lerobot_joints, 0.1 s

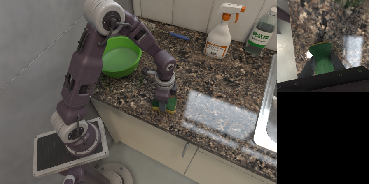R joints -25 33 -5 118 7 28 47, 447 80 20, 1 1 -100, 55 84 1, 47. Camera 291 -303 716, 8 56 -82, 96 -27 -9
{"j1.pos": -24.7, "j2.pos": 33.3, "j3.pos": -5.4, "j4.pos": 118.3, "j5.pos": 7.1, "j6.pos": 28.1, "j7.pos": 47.2, "grip.pos": 42}

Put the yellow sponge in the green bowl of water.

{"j1.pos": -27.5, "j2.pos": 34.4, "j3.pos": -5.8, "j4.pos": 116.4, "j5.pos": 7.1, "j6.pos": 29.6, "j7.pos": 49.8, "grip.pos": 41}
